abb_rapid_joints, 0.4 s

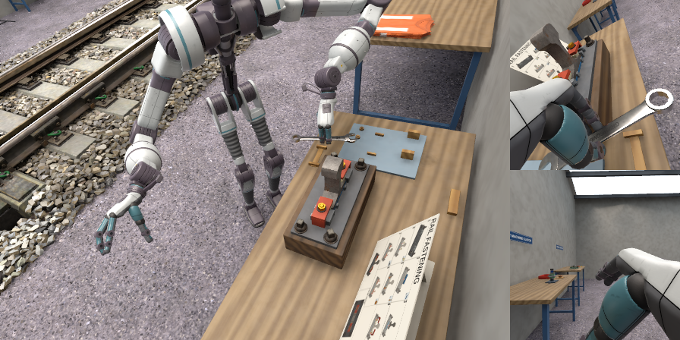R joints 3 36 22 115 -19 -47 90, 613 -670 274, 77 -22 -60, 21 -79 57, 119, tips 21 -14 152, 30 130 154, 6 130 155. L joints 81 73 -98 137 31 -47 51, 457 198 147, -1 1 -100, -84 54 1, 19, tips 21 -37 153, 31 -76 155, 6 -77 155. Torso joints 520. Base. Camera 1362 -418 1112, -67 20 -71, 44 88 -17
T_ROB_R: MoveAbsJ [2.8,35.6,22.5,115.0,-18.7,-46.7,89.7], vmax, fine, tool0;
T_ROB_R: g_MoveTo 119.0;
T_ROB_R: Set_thumb [21.4,-13.6,151.9];
T_ROB_R: Set_index [29.9,129.6,153.6];
T_ROB_R: Set_middle [5.8,130.3,154.5];
T_ROB_L: MoveAbsJ [81.0,73.0,-98.2,137.3,30.8,-47.3,51.3], vmax, fine, tool0;
T_ROB_L: g_MoveTo 19.2;
T_ROB_L: Set_thumb [21.4,-36.9,153.3];
T_ROB_L: Set_index [30.8,-75.7,154.7];
T_ROB_L: Set_middle [6.0,-77.4,154.8];
Set_torso [519.9];
Set_base [0.0,0.0,0.0];

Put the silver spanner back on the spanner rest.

T_ROB_R: MoveAbsJ [2.6,35.4,22.4,114.8,-18.9,-46.6,89.8], vmax, fine, tool0;
T_ROB_R: Set_thumb [21.2,-13.5,151.9];
T_ROB_R: Set_index [30.0,129.5,153.6];
T_ROB_R: Set_middle [5.7,130.2,154.5];
T_ROB_L: MoveAbsJ [71.2,66.0,-95.5,139.9,13.5,-73.1,85.9], vmax, fine, tool0;
T_ROB_L: g_MoveTo 4.1;
T_ROB_L: Set_thumb [24.1,-61.1,145.4];
T_ROB_L: Set_index [29.7,-58.0,147.9];
T_ROB_L: Set_middle [6.3,-68.2,151.1];
Set_torso [521.4];
Set_base [0.0,0.1,0.0];
